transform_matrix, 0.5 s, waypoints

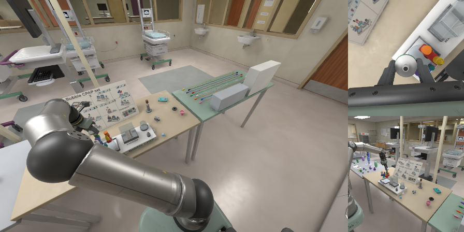R 601 282 184, 19 -16 -97, -69 -72 -1, 42. Base. Camera 1 106 706, 61 -38 -69, -52 -85 0
matrix: 0.695 -0.694 0.187 0.601 -0.676 -0.719 -0.161 0.282 0.246 -0.015 -0.969 0.184; gripper: 0.042
base: 0.000 0.000 0.000

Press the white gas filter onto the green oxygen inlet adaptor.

matrix: 0.696 -0.695 0.179 0.603 -0.676 -0.719 -0.164 0.283 0.242 -0.007 -0.970 0.183; gripper: 0.032
